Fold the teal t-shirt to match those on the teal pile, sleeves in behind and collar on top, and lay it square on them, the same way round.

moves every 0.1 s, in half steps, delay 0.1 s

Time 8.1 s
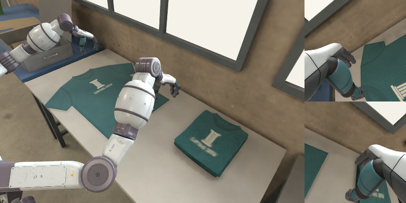C542 R519671446501600497582501557089t522505653i530616655m506611654e457667337 L391678577499600499430499428085t521494653i529387655m506390654e276671519

R479544570502484502500t500504500i500496500m500497500 L517538528t500496500i500505500m500504500
R481544568504484501500i500495500m500498500 L516538526t500498500m500501500
R482542564504484499500t500503500m500497500 L516536524t501489500i500508501m500504500
R484540561502486500500i500496500 L517536520t500501500i500502500m500501500
R485540557502488500500t500503500i500495500m500496500 L517538518t500498500i500504500m500504500
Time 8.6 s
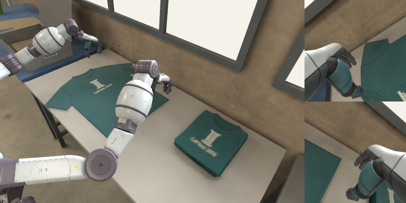C542 R513683464500600499573501568078t522509653i530609655m506607654e455672348 L396688584499600499430499428070t522486653i529396655m506395654e281674518

R488544553502492500500 L515540518t500496500i500503500
R490546550t500504500i500495500m500496500 L512540514t501485499i500508500m500505500
R491550546t500505500i500498500m500498500 L512538512t500499500i500502500m500502500
R493550542t500515499i500492499m500495499 L512538512t500499500i500503500m500503500
R494550535t500501500i500498500m500498500 L510534511t499506500i500499500m500501500e504508497
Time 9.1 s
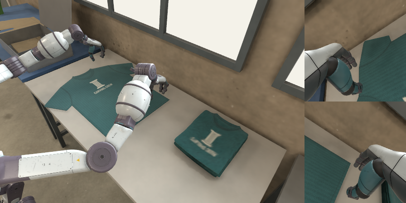C542 R510695478500600499570501572068t522515653i530603655m506602654e453676358 L399698588499600499430499428059t522480653i529401655m506399654e285677517

R495548533t500504500i500496500m500497500 L510532511t500502500
R497544529t500496501i500500501m500499501 L508530509
R496538527i500499500 L507526507
R498524514 L503516506
Rt500499500
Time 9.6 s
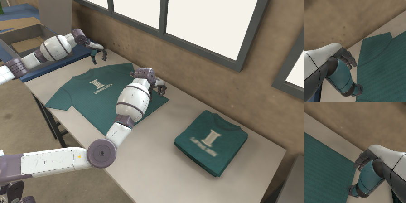C542 R509707486500600499570501572061t522517653i530599655m506599655e450680364 L402706591499600500431499428062t521483653i529401655m506400655e288679516

L500500498
hold
hold
hold
R500500502 L500500502
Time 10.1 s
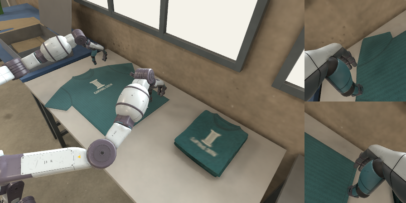C542 R509707486500600500570500572062t522517653i530599655m506599655e450681364 L402707591500600500431500428062t521483653i529401655m506400655e288680516

R500500502
hold
hold
R500508500 L500508502
R500516500 L500516502
R502522500 L500524500
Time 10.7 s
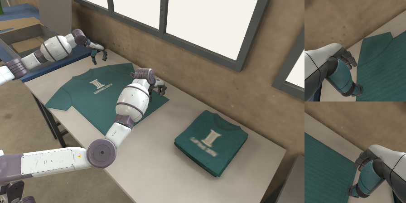C542 R509707486500600500570500572062t522517653i530599655m506599655e450681365 L402707591500600500431500428062t521483653i529401655m506400655e288680516

R502526500 L500526500
R502530500 L500528502
R502532500 L502530502
R502532500e496518499 L502534500
R502532500e494522499 L500534500
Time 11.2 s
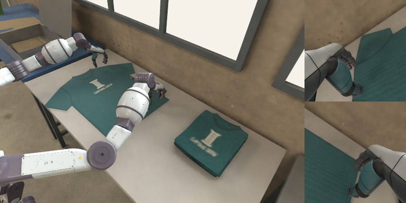C542 R510714486500600500570500572062t522517653i530599655m506599655e449684364 L402714591500600500430500428062t521483653i529401655m506400655e288683515

R502530500 L500530502
R502528500 L500526502
R502522500 L500522500
R502520500 L500518500
L500510500
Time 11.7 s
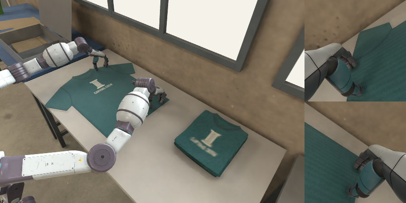C542 R510722486500600500570500572062t522517653i530599655m506599655e448688364 L402722592500600500430500428062t521483653i529401655m506400655e288687514

R500504500 L500510500500502500500i501500500
hold
Lm499500500
hold
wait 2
R500506502 L500508500
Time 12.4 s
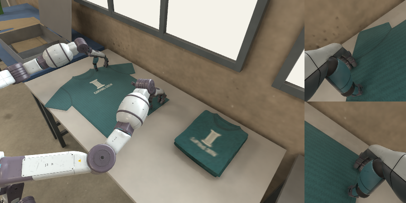C542 R510723486500600500570500572062t522517653i530599655m506599655e448689363 L402722592500600500430500429062t522483653i530401655m505401654e287687514

R502508502 L500506500
hold
R500506500 Lt499500500
Rm499501500
hold
Lm501501501
Lm501501501
Rm500501500 Lm501501500
Rt500502500i500498500m500498500 Lt500498500i500503500m500502500
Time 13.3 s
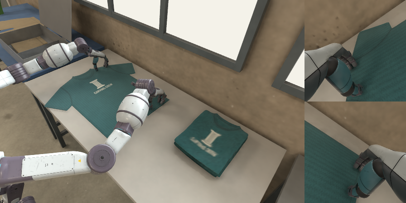C542 R510723486500600500570500572062t522517653i530599655m506599654e448689363 L402722591500600500430500429062t521483653i530401655m506401655e287687514

Rt500509499i500495499m500497499 Lt501491499i500506499m500504499
Rt501519498i500488499m500494499 Lt501481498i500512499m500507499
Rt502527495i500483497m500491498 Lt502475496i499515498m500509498
Rt502525495i500484498m500490499 Lt501478496i499514498m500509498
Rt501514497m500491499 Lt500489498m500507499
Rt500503500i500496500m500495500 Lt500498500i500503500m500504500
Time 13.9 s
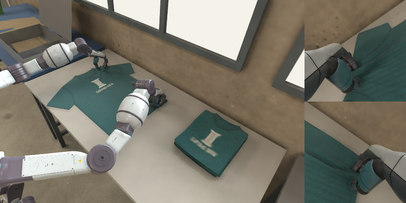C542 R510724486500600500570500572024t523541650i529583652m506590653e448689363 L402722591500600500430500429027t523461650i529416653m506411653e287687514

R500502500t499492502i500504501m500501501 Lt499508502i500497501m500499501
Rt498482504i500510502m500506502 Lt499515503i501491502m500495502
Rt498480504i500513502m500507502 Lt499517503i501489502m500493502
Rt499482503i500511502m500507502 Lt499515502i501489502m500494501
Rt499486501m500505501 Lt499511501i500492501m499495501
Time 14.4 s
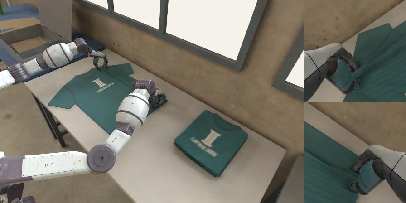C542 R510724486500600500570500572036t522532652i529588654m506589654e448689363 L402722591500600500430500429037t522470652i530413654m506411654e287687514

Rt499489501i500502501m500504501 Lt500508500i500494500
Ri500499500 Lt500505500i500495500m499498500
Rt500502500i500497499m500498500 Lt500499500i500499500m500499500
Rt501511499i500495499 Lt501487499i500506500m500503499
Rt502523496i500489498m500494498 Lt502474496i500515498m501508498
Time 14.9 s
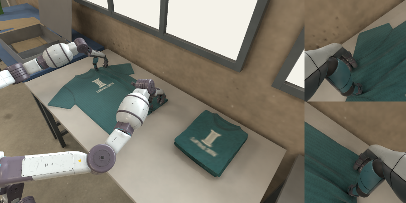C542 R510723486500600500570500572053t521519654i529592655m506593655e448689363 L402722591500600500430500429054t521480653i530405654m505406654e287687514

Rt503533492i500482496m500491497 Lt503463490i500523495m501512497
Rt503535489i500479494m500488496 Lt503467489i499523494m501513497
Rt502521493i500485496m500491498 Lt502481494i499514497
Rt500506499i500494499m500494500 Lt500498501i500505500m500505500
Rt499498502i500498501m500499502 Lt499503502i500502500m499502501
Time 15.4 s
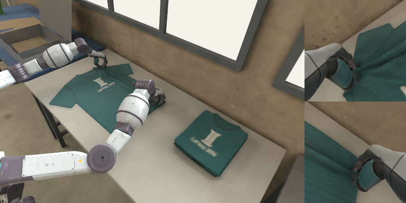C542 R510724486500600500570500572003t524554646i530574651m506580651e448689363 L402723592500600500430500429003t523446646i529426651m507421651e287688514

Rt499496503i500499501 Lt499504502i500501500m499500501
Rt499491504i500503502m500502502 Lt499509503i500497501m500498501
Rt498485504i500508502m500504502 Lt499515504i500493502m500496502
Rt498483504i500510502m500505502 Lt499517504i500491503m500495502
Rt499485503i500508502m500505502 Lt499514503i500491502
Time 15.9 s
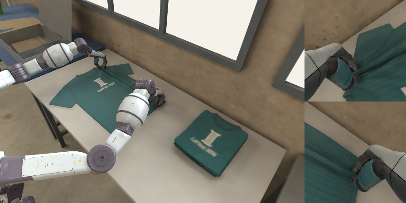C542 R510724486500600500570500572013t522545651i530576653m506580653e448689363 L402722591500600500430500429013t522455650i529424652m506420653e287687514

Rt499488502i500506501m500504501 Lt499510502i501493502m500497501
Rt500491501m500503501 Lt500507501i501494501
hold
Rt500502500i500497500m500498500 Lt500499500i500499500
Rt501511498i500494499m500497499 Lt501489498i500506499m500503499
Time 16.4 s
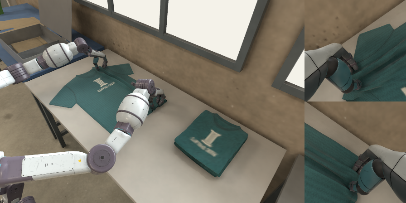C542 R510723486500600500570500572035t521530653i530585655m506584655e448689363 L402722591500600500430500429034t521470653i530415655m506416655e287687514

Rt502525494i500486496m500493497 Lt502478495i499514497m500506498
Rt504535488i500480493m500490496 Lt503467490i499521494m500510497
Rt504531488i500481493m500490496 Lt503469488i499521493m500511496
Rt502519492m500493498 Lt502480492
Rt502519492i499486495m500495499 Lt502480492i500515495m500507498
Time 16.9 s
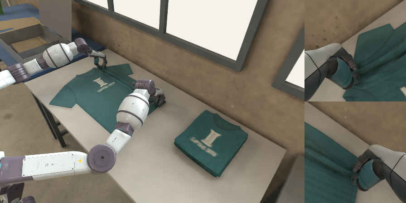C542 R510724486500600500570500572001t523552648i530573651m506575651e448689363 L402723592500600500430500429002t523448649i529428652m506424652e287687514

Rt502520492i499484495m500495500 Lt502482493i500514495
Rt502521491i499482494m500494499 Lt503478490i500518493m501508498
Rm501493499 Lt502479491i500518494m501508498
Rt503523490i500480493m501493498 Lt503477489i500520492m501509497
Rt503524489i500479492m501493498 Lt503475489m500509497
Rt503525488m500493497 Lt502474488i499521491m500509496
Rt503526488i500478491m500492497
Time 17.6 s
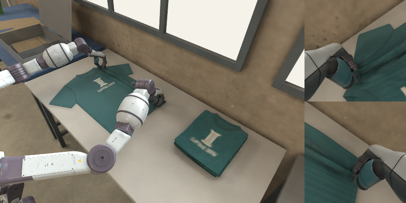C542 R510724486500600500570500572000t523553650i529573653m506570652e448689363 L402722592500600500430500429000t524448650i530428653m506428653e287687514

Li499522491m501509496
hold
Rt503527487i500477491
Rm500492497 Lt503473487m500509496
hold
Rt503528487i500476491
Ri500476490m501492496
Rt503529486
Ri497476490m501491496
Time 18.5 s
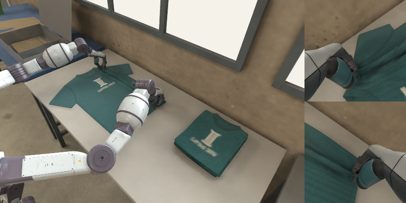C542 R510724486500600500570500572000t524553651i532572654m506568652e448689363 L402722591500600500430500429000t523448650i529428653m506429653e287687514

hold
Rt503529486
hold
Rt504530486i500475489
R502502500 L500500502
R502492500502500500500m501491496 L500490502502500500500
